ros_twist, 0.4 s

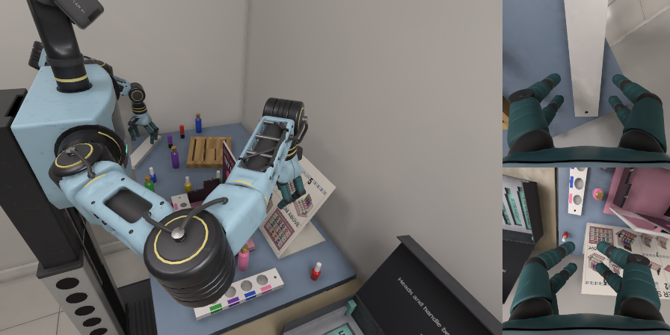R 453 -270 313, 15 3 -99, -20 98 0, 29, tips 19 -23 131, 19 23 131, -19 23 131, -19 -23 131. L 176 504 61, 0 0 -100, -83 56 0, 72, tips 19 44 131, 19 -44 132, -19 -43 132, -19 44 131. Base. Camera 169 -678 767, 34 71 -61, 92 -38 7

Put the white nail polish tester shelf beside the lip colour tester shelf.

right_twist: {linear: {x: 0.001, y: 0.001, z: 0.000}, angular: {x: 0.00, y: 0.00, z: 0.00}}
right_gripper: {position: 0.029}
right_thumb: {thumb_x: 0.000, thumb_y: 0.000, thumb_z: 0.000}
right_index: {index_x: 0.000, index_y: 0.000, index_z: 0.000}
right_middle: {middle_x: 0.000, middle_y: 0.000, middle_z: 0.000}
right_ring: {ring_x: 0.000, ring_y: 0.000, ring_z: 0.000}
left_twist: {linear: {x: 0.001, y: -0.001, z: -0.020}, angular: {x: 0.01, y: -0.01, z: 0.02}}
left_gripper: {position: 0.072}
left_thumb: {thumb_x: 0.000, thumb_y: 0.000, thumb_z: 0.000}
left_index: {index_x: 0.000, index_y: 0.000, index_z: 0.000}
left_middle: {middle_x: 0.000, middle_y: 0.000, middle_z: 0.000}
left_ring: {ring_x: 0.000, ring_y: 0.000, ring_z: 0.000}
cmd_vel: {linear: {x: 0.000, y: 0.000}, angular: {z: 0.000}}
